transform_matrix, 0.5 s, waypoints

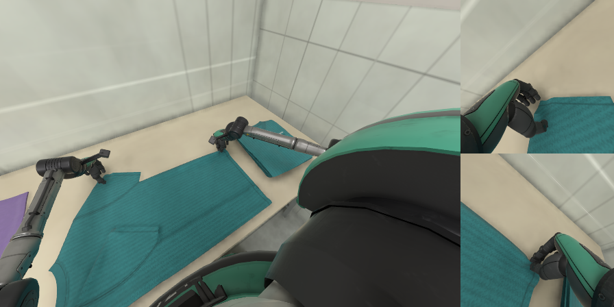R 534 -311 837, 1 0 -100, 100 1 1, 0, tips 16 39 125, 22 51 126, 8 50 126, -12 47 121, -27 49 109. L 671 180 832, 0 0 -100, -100 -1 0, 45, tips 15 -17 124, 21 -77 125, 4 -77 125, -12 -77 122, -28 -79 109. Base. Head -34 46. Camera 88 -46 1382, 54 -39 -74, -56 -83 3
right matrix: -0.012 1.000 0.006 0.534 1.000 0.012 0.003 -0.311 0.003 0.006 -1.000 0.837; gripper: 0.000; thumb: 0.016 0.039 0.125; index: 0.022 0.051 0.126; middle: 0.008 0.050 0.126; ring: -0.012 0.047 0.121; little: -0.027 0.049 0.109
left matrix: 0.006 -1.000 0.003 0.671 -1.000 -0.006 -0.002 0.180 0.002 -0.003 -1.000 0.832; gripper: 0.045; thumb: 0.015 -0.017 0.124; index: 0.021 -0.077 0.125; middle: 0.004 -0.077 0.125; ring: -0.012 -0.077 0.122; little: -0.028 -0.079 0.109
base: 0.000 0.000 0.000
head: -0.600 0.799

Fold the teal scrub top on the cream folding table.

right thumb: 0.020 0.076 0.105; index: 0.019 0.028 0.115; middle: 0.005 0.039 0.120
left matrix: 0.006 -1.000 0.002 0.671 -1.000 -0.006 -0.002 0.180 0.002 -0.002 -1.000 0.812; thumb: 0.014 -0.016 0.124; ring: -0.013 -0.078 0.122; little: -0.028 -0.080 0.109
